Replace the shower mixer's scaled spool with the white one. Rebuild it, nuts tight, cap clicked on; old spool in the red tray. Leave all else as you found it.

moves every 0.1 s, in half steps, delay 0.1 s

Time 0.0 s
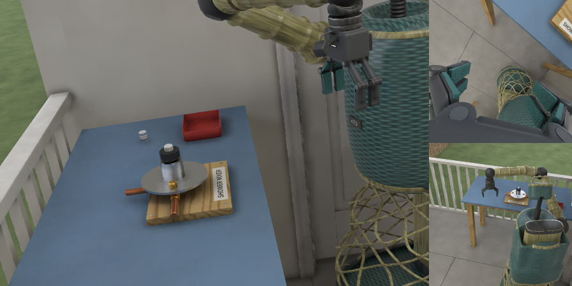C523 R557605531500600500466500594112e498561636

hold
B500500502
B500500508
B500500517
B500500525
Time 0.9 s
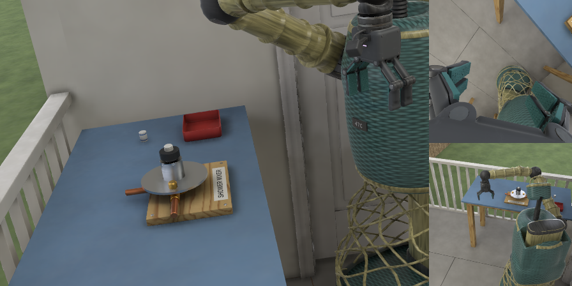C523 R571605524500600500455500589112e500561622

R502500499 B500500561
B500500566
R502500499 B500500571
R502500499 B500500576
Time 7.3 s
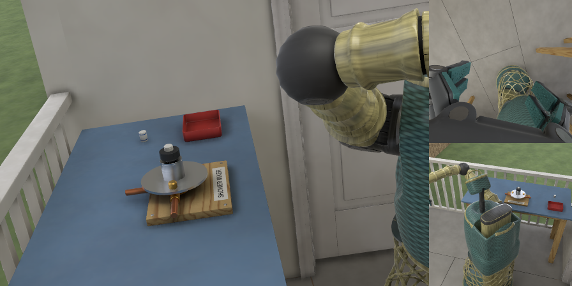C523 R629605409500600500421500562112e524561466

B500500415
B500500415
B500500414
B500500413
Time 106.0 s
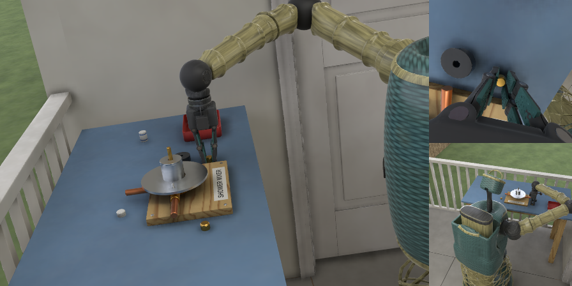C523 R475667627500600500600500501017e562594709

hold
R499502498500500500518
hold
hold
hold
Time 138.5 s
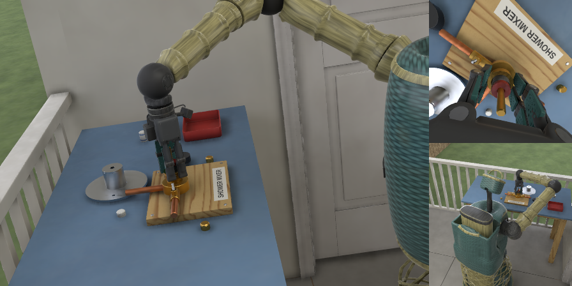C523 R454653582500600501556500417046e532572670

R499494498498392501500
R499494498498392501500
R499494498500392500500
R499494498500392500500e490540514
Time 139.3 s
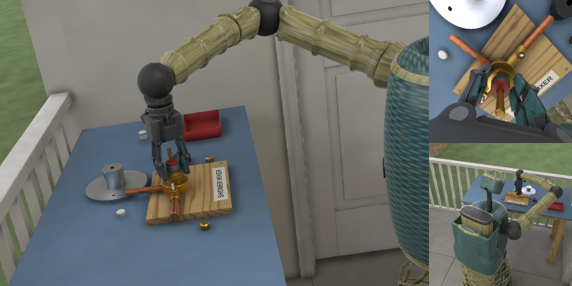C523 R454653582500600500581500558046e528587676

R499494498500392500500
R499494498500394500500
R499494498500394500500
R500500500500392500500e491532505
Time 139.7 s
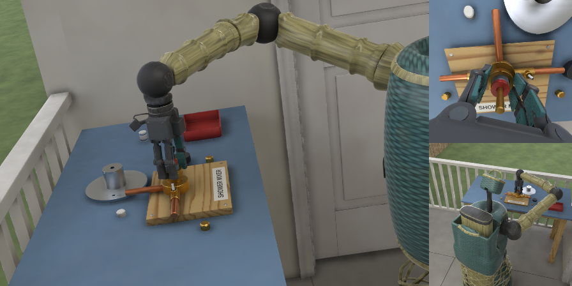C523 R454652582500600500525500597046e527591677

R500500500500394500500
R500500500500402500500
R500498500500436500500
hold
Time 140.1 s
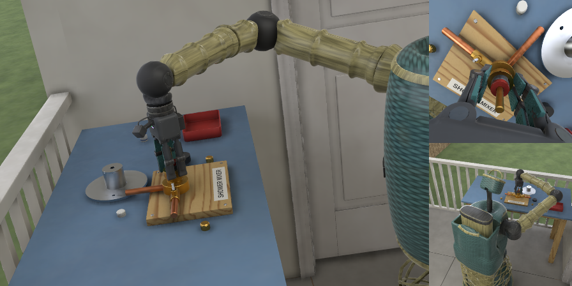C523 R454652582500600500453500588046e526597679

hold
hold
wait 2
R501482497
R501462497
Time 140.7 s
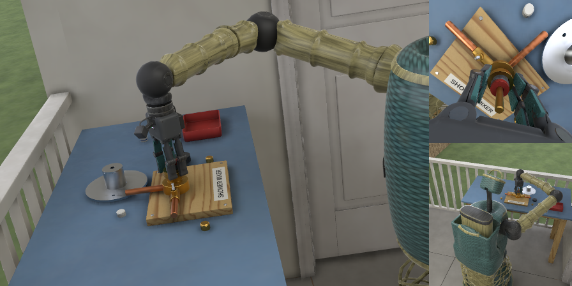C523 R453652582500600500449500586046e526598679

R502450499
R500450500
R500448500
R499448498
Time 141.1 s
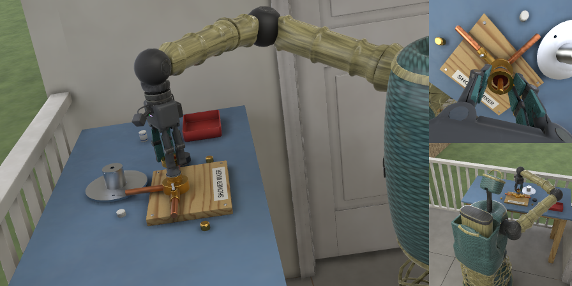C523 R454641582500600500449500586046e527592677

R502450499
R501452496500504500500e501482491
R500458481500534500500e495478480
R498470463502568499500
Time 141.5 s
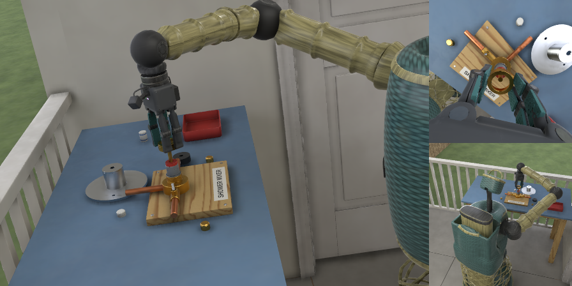C523 R454631581500600499453501588046e527587675

R498494439502586499500
R497514423501590502500
R497532417501592502500
R498540412498594501500
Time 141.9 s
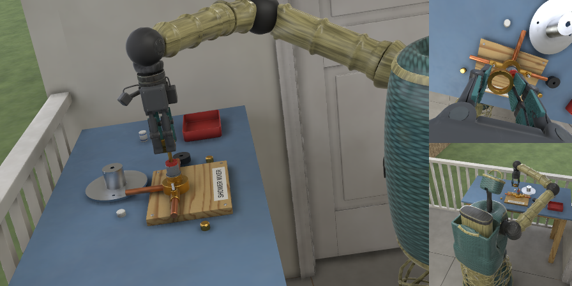C523 R453630570500600501506499600046e524581667

R498550408498594501500
R496560408498594501500
R497568410498594501500
R496574415498596501500
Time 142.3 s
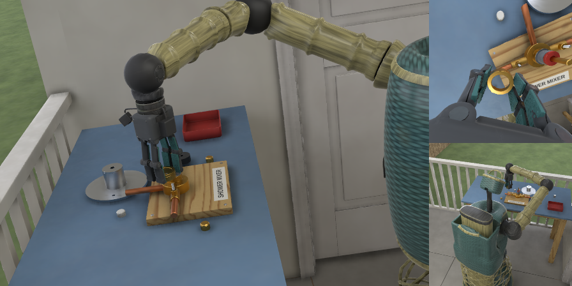C523 R453643548500600501575499566046e516577647

R499580429500592500500
R499582448500582500500
R500572468499558503500
R500554487499528503500
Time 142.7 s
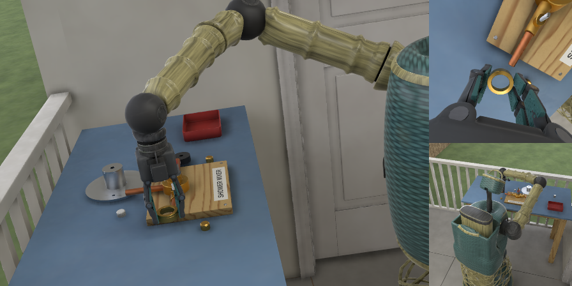C523 R452658535501600501599499513046e512578637

R502536499
R501524502
R500514500
R500506500
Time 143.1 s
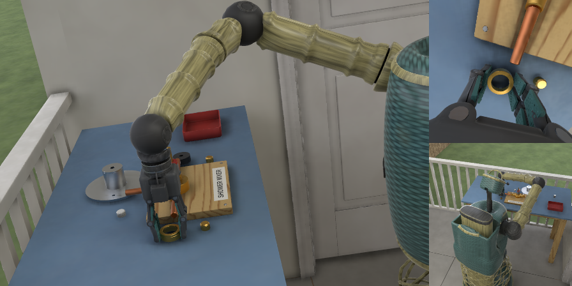C523 R452667534500600500600500501046e511580635

R500502500
hold
hold
R500502500500500500517
hold
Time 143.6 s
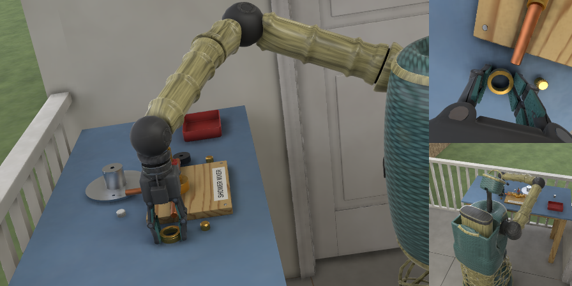C523 R452668533500600500600500501046e511581635

hold
hold
R500490500
R500472500
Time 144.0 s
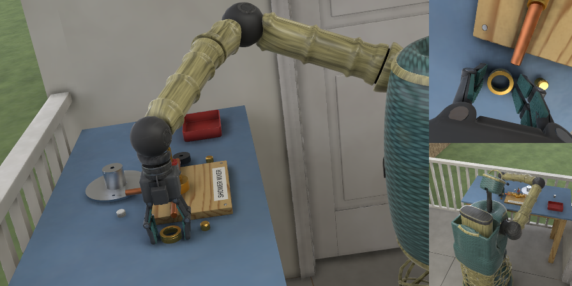C523 R452668533500600500600500501063e511581635

R500446513500500500484
R502420531
R504410556
R503418577
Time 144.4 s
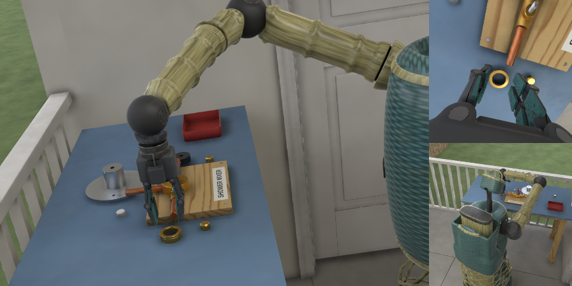C523 R452655538500600500600500501048e514576638

R503428590
R503438596
R504444600
R503450602
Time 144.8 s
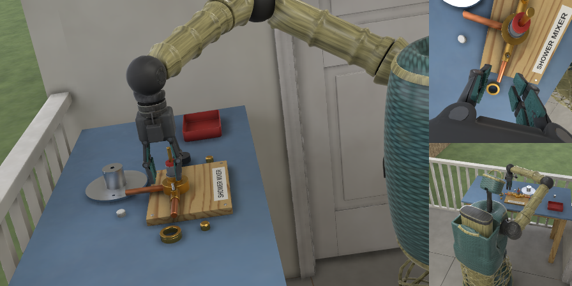C523 R453640558500600500600500501047e523570653

R503458602
R504472600
R502504575
R500546536
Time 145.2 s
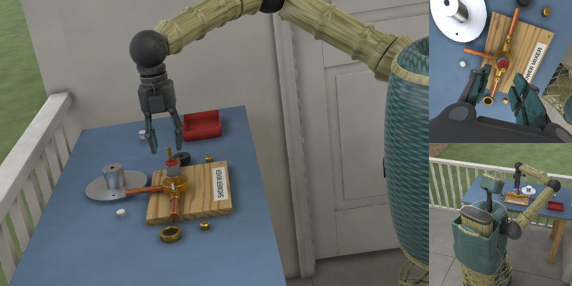C523 R454632579500600500600500501047e533568668

R498570507
R499572496
R501556497
R502542499
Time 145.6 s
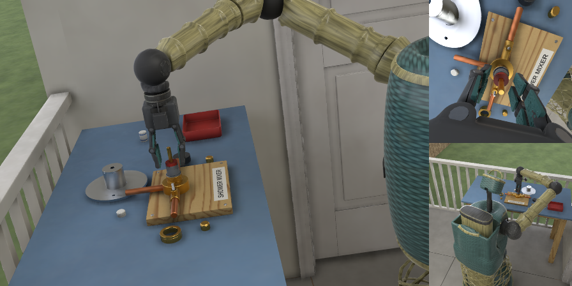C523 R454646582500600500600500501047e532573672

R499524498
hold
hold
R502500499500500500460
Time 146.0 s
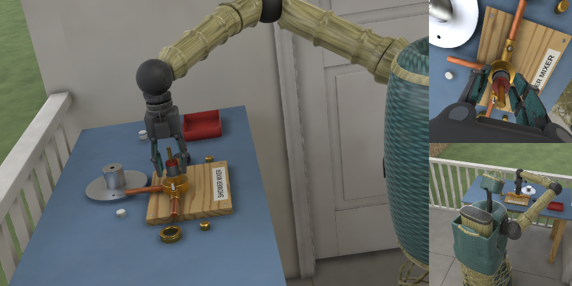C523 R453650582500600500600500501048e531576672

R502500499500500500460
R500500500500500500460
R500500500500500500466
hold
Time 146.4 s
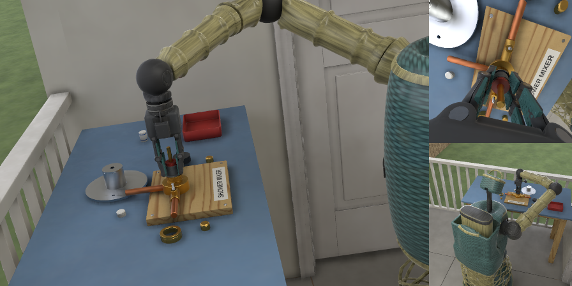C523 R454650582500600500600500501029e531576673

hold
R500490500
R500480500
R500464500
R496456495
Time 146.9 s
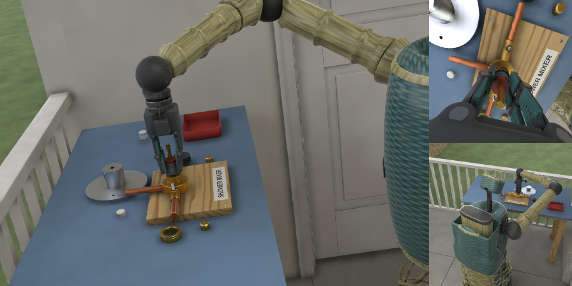C523 R454647582500600500600500501029e532574672

R473468471
R446490447
R431514433
R429524429
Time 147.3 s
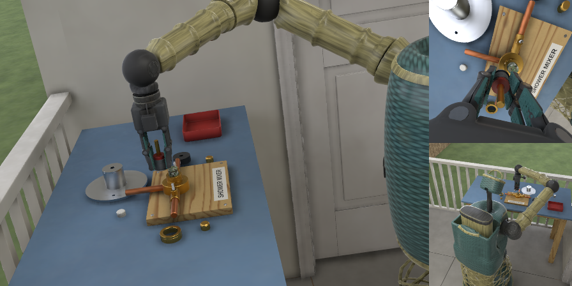C523 R446643574501600500600499501029e528573665

R430530431
R430536431
R431542433
R436546437
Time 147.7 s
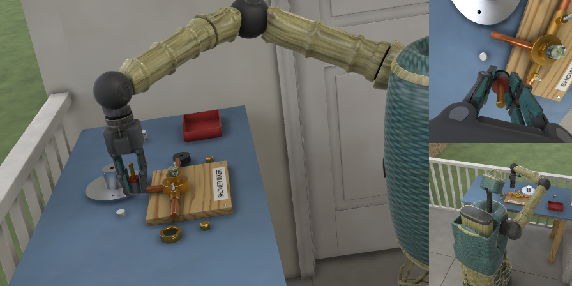C523 R429651557501600500600499501029e513581643

R446552447
R459556459
R476550479
R492540494
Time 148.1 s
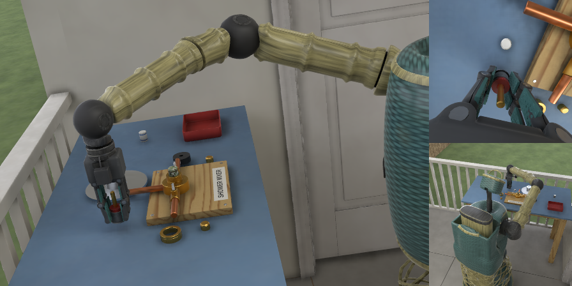C523 R421661549501600501600499501029e507588633

R501530502
R501522502
R500510500
hold
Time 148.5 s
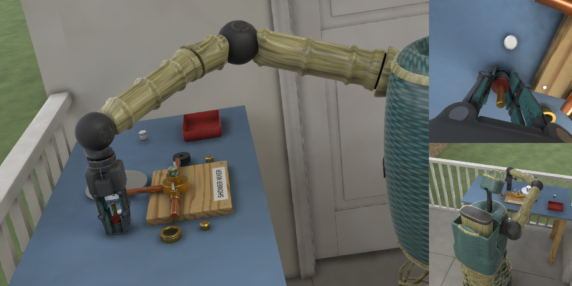C523 R420666549500600500600500501029e506591632

hold
R502504499500500500518
hold
R500502500
hold
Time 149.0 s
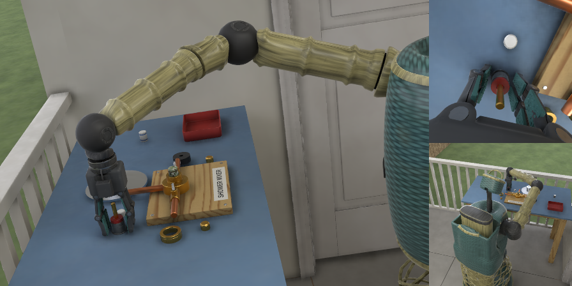C523 R420667549500600500600500501047e506592632

R500482500
R500454500
R500426500
R502410499
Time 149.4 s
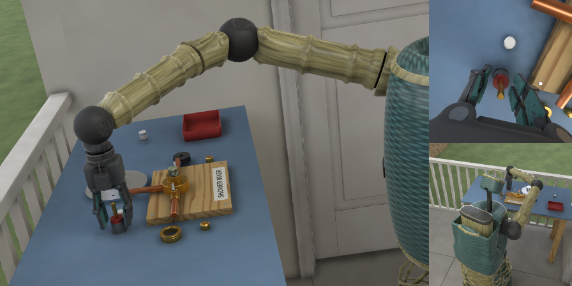C523 R420658549500600500600500501047e507588632

R515420512500500500491
R538444536
R557466557
R564478565
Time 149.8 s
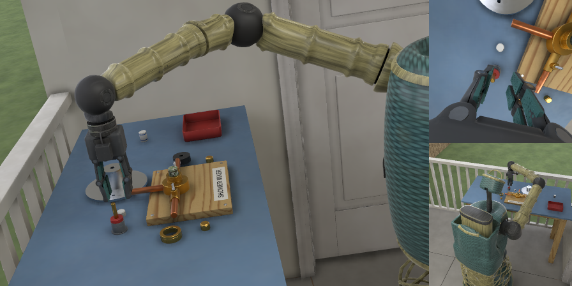C523 R425646554499600500600501501038e511581636

R566488564
R566494564
R569498565
R569500567
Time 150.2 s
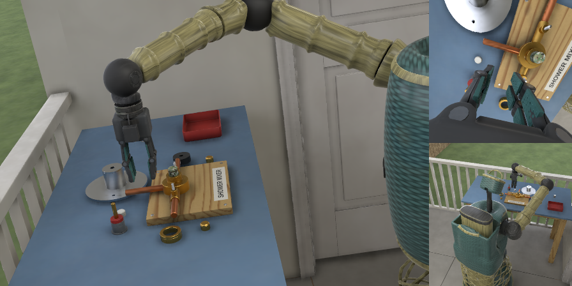C523 R439643568499600500600501501038e520576654

R564506563
R557516555
R541526539
R518532517
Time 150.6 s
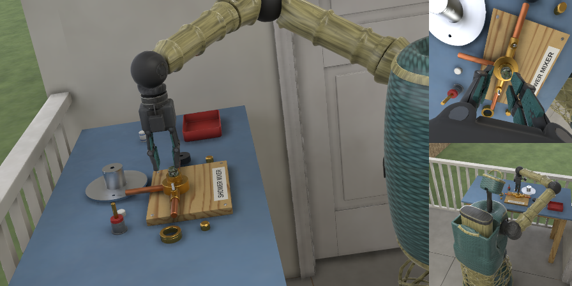C523 R453646581499600500600501501038e532575672

R503530503
R499524498
R500514500
R500506500
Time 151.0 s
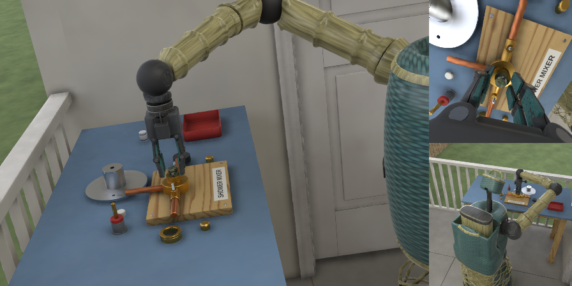C523 R454651582500600500600500501038e531577673

hold
R499500498500500500462
hold
hold
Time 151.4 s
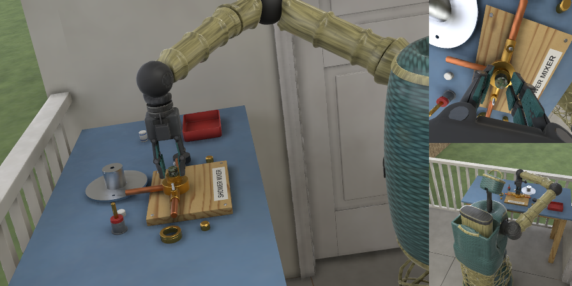C523 R453652582500600500600500501034e531577673

hold
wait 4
R500492500
R500484500
R500474500
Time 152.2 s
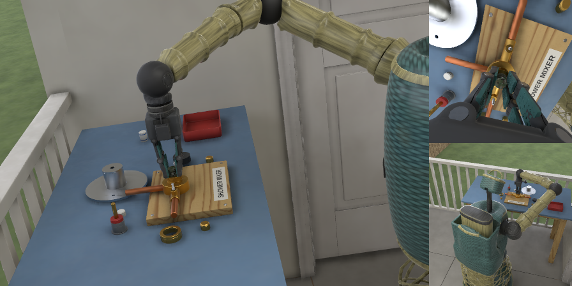C523 R454652582500600500600500501021e531577673

R500466500
R500458500
R501454504
R503440528
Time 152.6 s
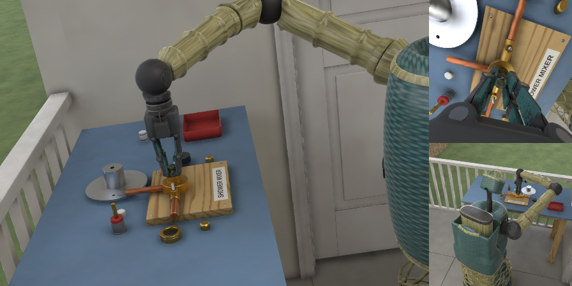C523 R454650582501600500600499501021e531576673

R510452560
R513490588
R514516603
R515512607
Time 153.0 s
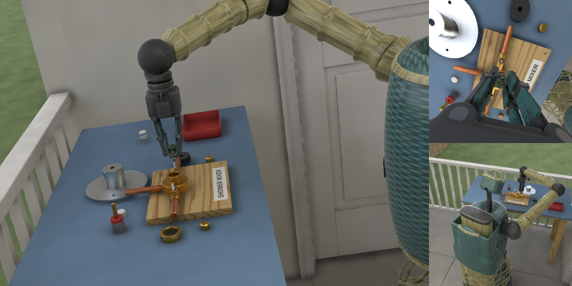C523 R455642596500600500600500501021e541575684

R517502606
R517500606
R518502608
R518502608
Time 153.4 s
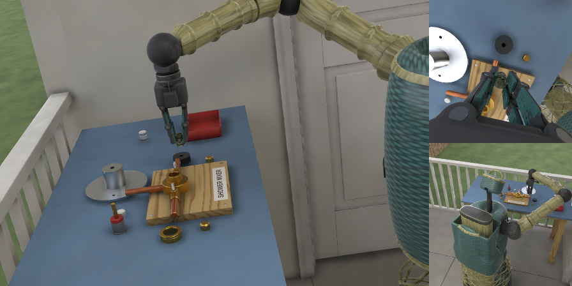C523 R458643616500600500600500501021e551578694

R517502606
R515504605
R515504605
R515504607
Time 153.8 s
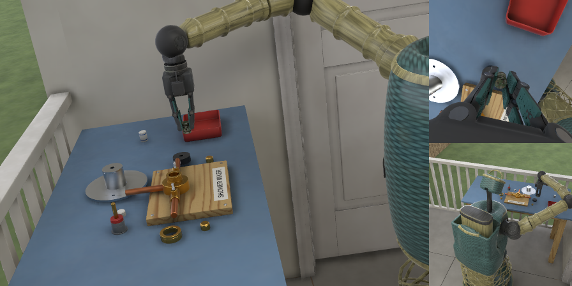C523 R462644643500600500600500501021e566583708

R517506606
R516508604
R515508605
R515510605e544528529
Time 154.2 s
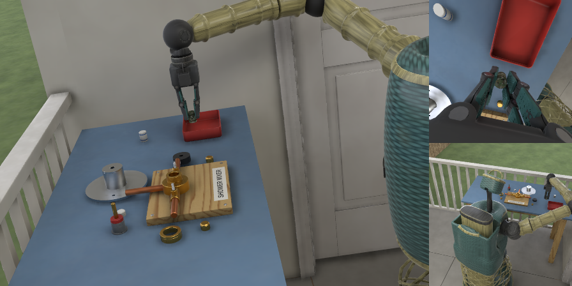C523 R465645666500600500600500501021e578587715

R515512600e541528526
R513516582e532524521
R509516558
R505514528
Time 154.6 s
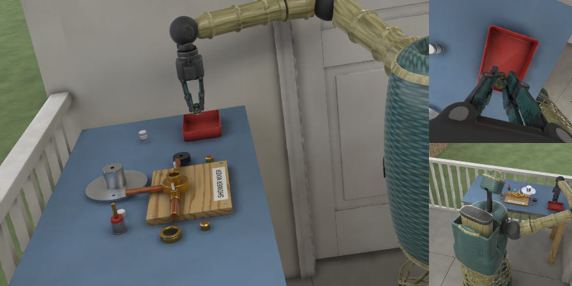C523 R468649686500600499600500501021e585593720

R501508508
R499504498
hold
hold
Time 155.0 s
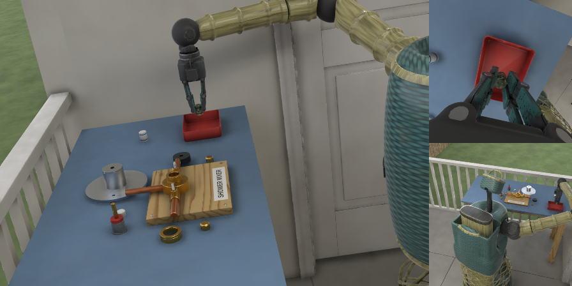C523 R468650688500600500600500501021e585593720

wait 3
R501496497
hold
R499498498
hold
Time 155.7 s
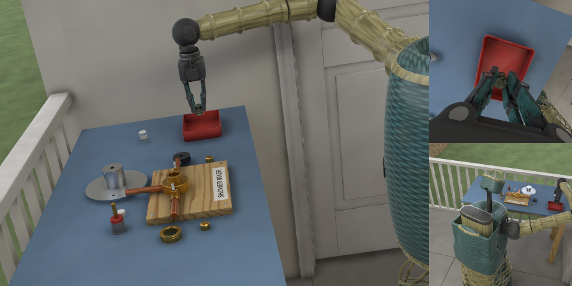C523 R469650688500600500600500501021e585593720

hold
R501516497
R501536497
R499550498
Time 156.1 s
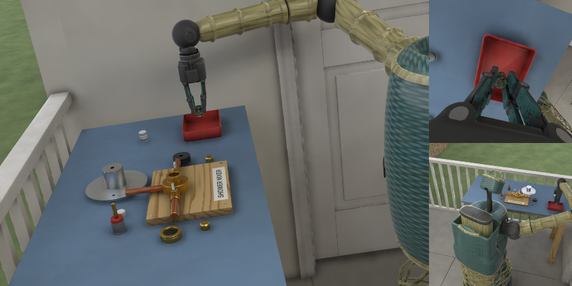C523 R469653688500600500600500501021e585594720

R500550500
R500542500
R499530498
R501516497
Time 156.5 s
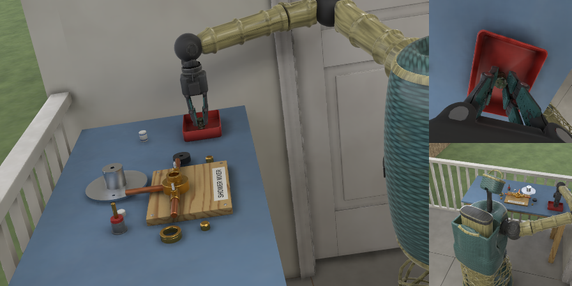C523 R468662688500600500600500501021e584597721

hold
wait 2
R500500500
hold
hold
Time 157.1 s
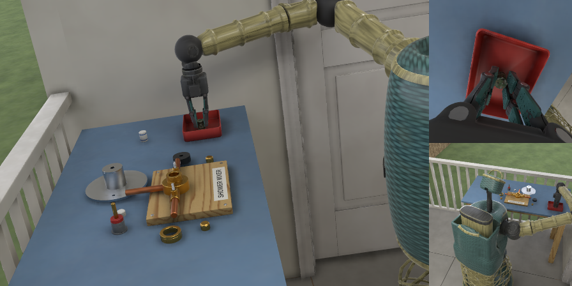C523 R469663688500600500600500501021e584598721

hold
R499500498500500500517
hold
hold
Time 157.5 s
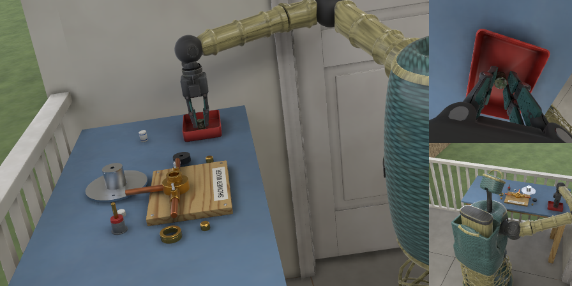C523 R468663688500600500600500501039e584598721

hold
R499492498
R499476498
R487462498500500500530
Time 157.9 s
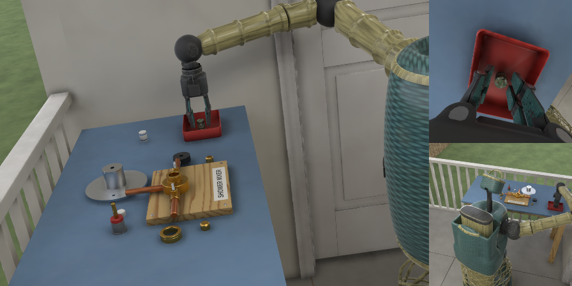C523 R468661688500600500600500501038e584597721

R454456495
R422462493
R406472490
R402480491
